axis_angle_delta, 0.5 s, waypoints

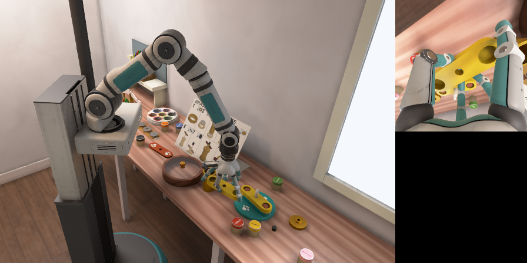R 560 -71 131, 0 0 -100, 63 77 0, 53, tips 0 -36 146, 94 -31 143, 19 28 146, -19 28 146, -99 -32 140. Base. Camera 427 -1064 1004, 0 85 -52, 100 2 4

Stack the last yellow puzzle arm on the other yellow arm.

position: 10.5 1.3 1.3; rotation: 0.00 0.02 -1.00 10.3; gripper: 3.8; thumb: 0.0 1.6 -0.6; index: -0.5 0.2 0.2; middle: -0.6 -1.4 -0.5; ring: 0.5 -1.2 -0.5; little: 0.9 0.3 0.5
base: 0.0 0.0 0.0
